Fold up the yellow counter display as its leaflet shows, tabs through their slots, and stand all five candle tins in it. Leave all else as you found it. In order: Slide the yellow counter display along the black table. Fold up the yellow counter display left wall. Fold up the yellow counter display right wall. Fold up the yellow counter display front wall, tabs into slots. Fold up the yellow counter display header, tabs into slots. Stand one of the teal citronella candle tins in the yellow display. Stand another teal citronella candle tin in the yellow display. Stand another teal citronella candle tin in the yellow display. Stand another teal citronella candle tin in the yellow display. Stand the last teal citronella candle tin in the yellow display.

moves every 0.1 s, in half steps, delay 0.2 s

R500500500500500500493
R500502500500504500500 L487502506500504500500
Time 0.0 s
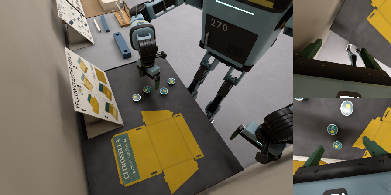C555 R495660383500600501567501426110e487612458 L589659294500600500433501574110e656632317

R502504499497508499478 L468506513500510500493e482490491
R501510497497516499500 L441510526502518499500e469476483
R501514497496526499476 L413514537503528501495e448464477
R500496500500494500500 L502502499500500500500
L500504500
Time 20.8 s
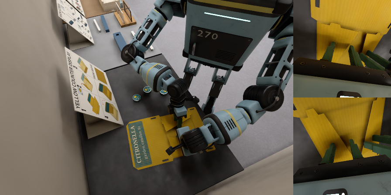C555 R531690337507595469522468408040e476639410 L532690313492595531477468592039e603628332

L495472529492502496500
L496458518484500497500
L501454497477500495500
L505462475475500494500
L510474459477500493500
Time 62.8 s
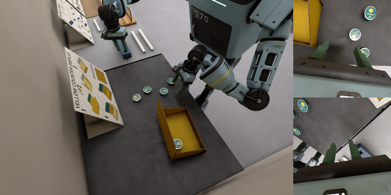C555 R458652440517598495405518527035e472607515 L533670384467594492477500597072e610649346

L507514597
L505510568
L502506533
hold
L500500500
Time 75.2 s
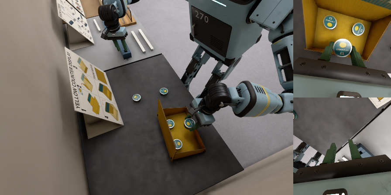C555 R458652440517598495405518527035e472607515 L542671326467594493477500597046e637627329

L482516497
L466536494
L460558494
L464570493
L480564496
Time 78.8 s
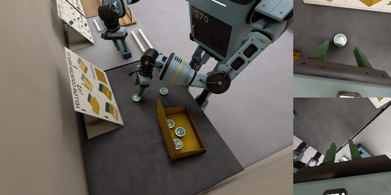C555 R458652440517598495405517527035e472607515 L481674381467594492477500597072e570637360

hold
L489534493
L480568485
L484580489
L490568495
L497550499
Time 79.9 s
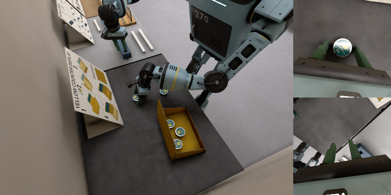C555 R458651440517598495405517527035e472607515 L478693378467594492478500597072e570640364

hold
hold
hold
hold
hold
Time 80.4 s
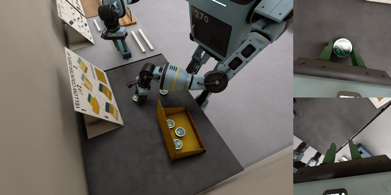C555 R458652440517598495405518527035e472607515 L478693378467594492478500597047e570640364

L500500500500500500492
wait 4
L500486500
L504470501
L522450495
L547438491
L577432485
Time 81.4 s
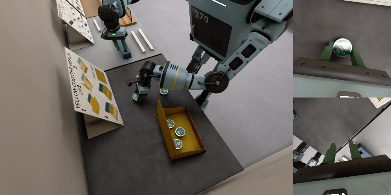C555 R458652440517598495405518527035e472607515 L479687378466594492478500597046e572639362

L599432482
L609434481
L611436478
L605446467e574492444
L598458451e579486445
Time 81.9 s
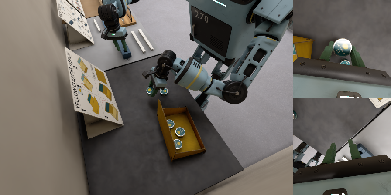C555 R458652440517598495405518527035e472607515 L502670374466594492478500597046e585641350

L582484424e590482447
L568506400
L561518385
L560520381
L558520382500498500500
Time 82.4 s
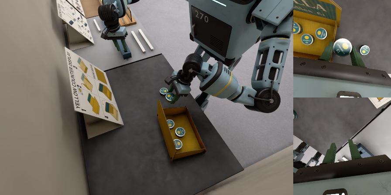C555 R458652440517598495405518527035e472607515 L524664355467594493478500598046e608637336

L557520384
L557520384
L556518389
L545514412
L531510439
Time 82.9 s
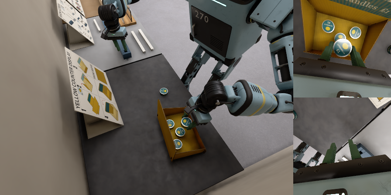C555 R458652440517598495405518527035e472607515 L541670321467594493477500597046e636627328

L515504470
hold
L500500500
hold
L500506500
L503538501
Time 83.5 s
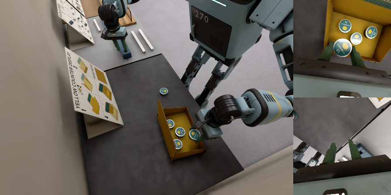C555 R458652440517598495405518527035e472607515 L545671313467594492477500597046e640624328

L507570502
L505582503
L503574501
L501554502
L501534502500500500511
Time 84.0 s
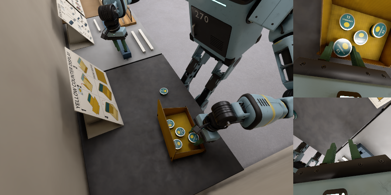C555 R458652440517598495405518527035e472607515 L546685313467594493477500597046e640630331

L501516502
hold
hold
hold
hold
L499486498
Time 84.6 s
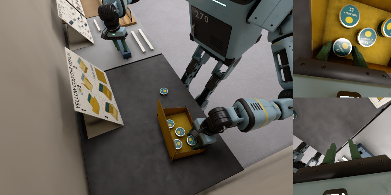C555 R458652440517598495405518527035e472607515 L546692314467594493477500597057e640632332

L500470500e504482488
L499442503
L497422509500500500503
L488420533
L480438566500500500506
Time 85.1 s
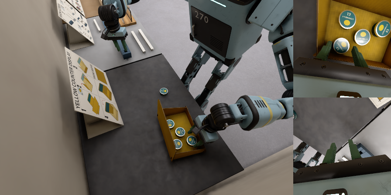C555 R458652440517598495405518527035e472607515 L546683314467594492477500597057e640629330

L469458592
L464470609500500500505
L463478618
L461480618
L461490618
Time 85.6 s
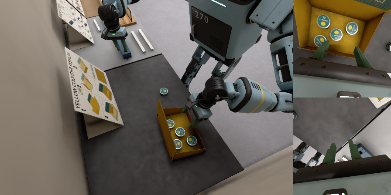C555 R458652440517598495405518527035e472607515 L538669339467594492477500597071e631632330

L463502618
L464512619
L463518618502500499503
L463522618
L467522610500502500500
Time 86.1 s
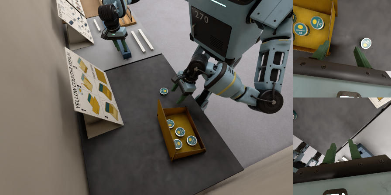C555 R458652440517598495405518527035e472607515 L529669368467594492477500597072e614641337

L474516587
L481512559
L490506528e482502514
hold
L500500500
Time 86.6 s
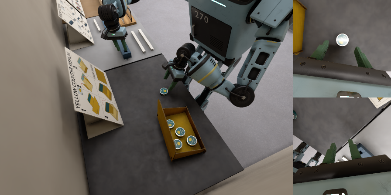C555 R458652440517598495405518527035e472607515 L522674391467594492478500597074e598650351

hold
L497506499
L488532496
L479562492
L480574492
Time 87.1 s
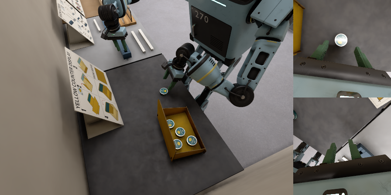C555 R458652440517598495405518527035e472607515 L521675390466594493478500597074e597650352

L490570495
L497552499
L500532500
hold
L500504500
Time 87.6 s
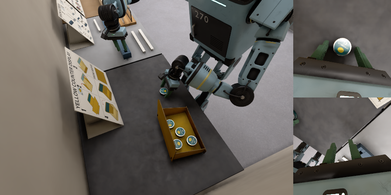C555 R458652440517598495405518527035e472607515 L518692389467594493478500597074e601653354

hold
L500500500500500500467
hold
L500500500
hold
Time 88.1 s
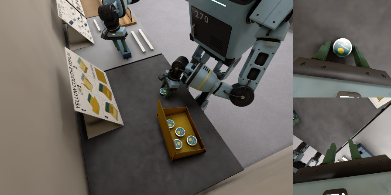C555 R458652440517598495405518527035e472607515 L518693389466594493478500597057e601653355

hold
hold
L500500500500500500492
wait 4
L500488500
L501474497
L507454483
L515442463e505474465
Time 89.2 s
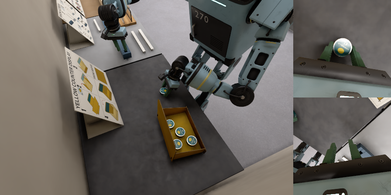C555 R458652440517598495405518527035e472607515 L518691389466594493478500597047e601653354

L527436436
L535438415
L540438405
L541438402
L541444402
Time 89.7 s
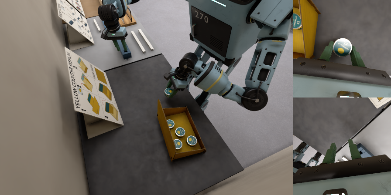C555 R458652440517598495405518527035e472607515 L525675374466594493478500597047e606646344

L540456403
L539490407
L538522412500498500500
L530536431
L518530454
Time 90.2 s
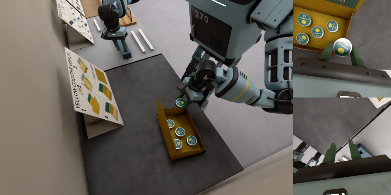C555 R458652440517598495405518527035e472607515 L537667346467594493477500597047e627633331

L510518478
hold
hold
hold
L503536501
L506572500e514514510
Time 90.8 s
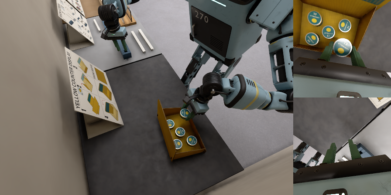C555 R458652440517598495405518527035e472607515 L539671340467594492477500597047e632632331

L507584502
L502572499
L501554502
L500536500500500500510
L500516500
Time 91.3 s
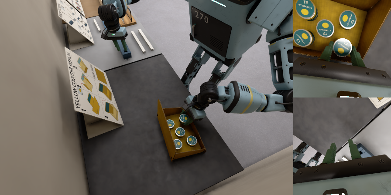C555 R458652440517598495405518527035e472607515 L540689340467594493477500597047e635637334

hold
hold
hold
hold
hold
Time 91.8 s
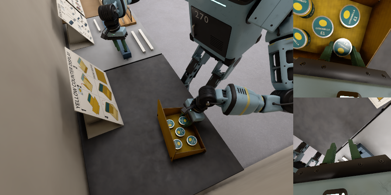C555 R458652440517598495405518527035e472607515 L540692340467594492477500597052e635638335

hold
L500488500
L500470500
L500442500
L500416500499500498511
L504398501501500491500
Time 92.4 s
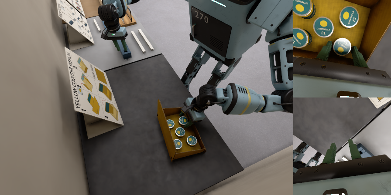C555 R458652440517598495405518527035e472607515 L540687340467594493477500597057e634636333

L507392502504502486513
L507412502504502486500
L507440502503500489500
L504470501
L500490500501500497500
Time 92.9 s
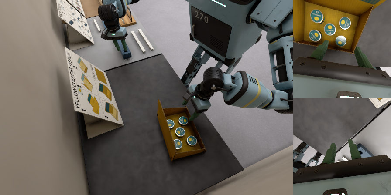C555 R458652440517598495405518527035e472607515 L542663340474597494478500597075e628628328

hold
L500500500
hold
hold
hold
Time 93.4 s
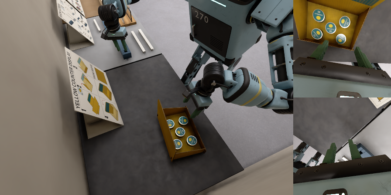C555 R458652440517598495405518527035e472607515 L542660340476597495478500597075e627628328

hold
hold
hold
hold
hold
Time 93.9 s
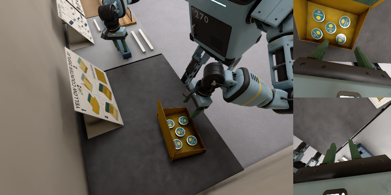C555 R458652440517598495405518527035e472607515 L542660340476597495477500597075e627628328

hold
hold
hold
hold
hold
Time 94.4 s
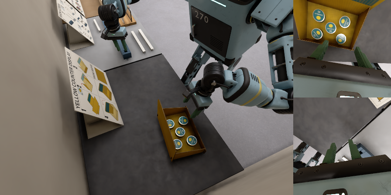C555 R458652440517598495405518527035e472607515 L542660340476597495477500597075e627628328

done
